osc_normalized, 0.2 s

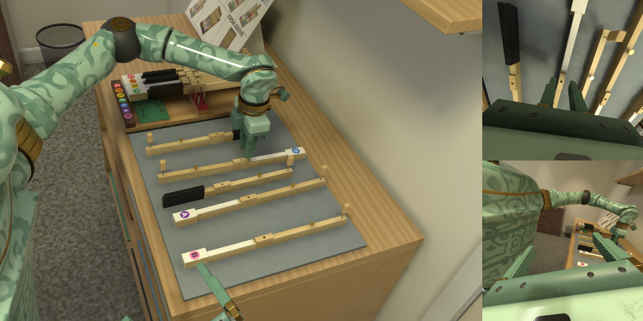R 396 -62 241, -41 91 -7, 83 41 38, 110. L 583 419 75, 0 0 -100, 22 -98 0, 24. Base. Camera 399 -382 814, 15 71 -69, 99 -12 10

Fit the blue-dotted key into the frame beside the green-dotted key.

[0.000, 0.000, 0.000, 0.000, 0.000, 0.000, -1.00, 0.008, 0.003, -0.070, 0.000, 0.000, 0.000, 0.56, 0.000, 0.000, 0.000]
